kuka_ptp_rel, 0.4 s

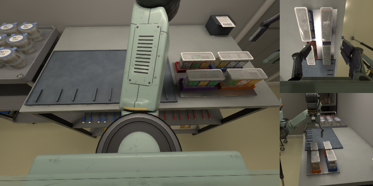R joints 2 122 73 87 58 106 -9, 504 -387 211, 1 -1 -100, -100 0 -1, 90. Torso joints 570. Base. Head -1 60. Camera 222 -1 433, 50 -1 -87, -2 -100 0

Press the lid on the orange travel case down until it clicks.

PTP_REL {A1 -12.77, A2 -0.97, A3 -7.62, A4 10.28, A5 -3.23, A6 1.06, A7 -0.23}
GRIP(119.6)
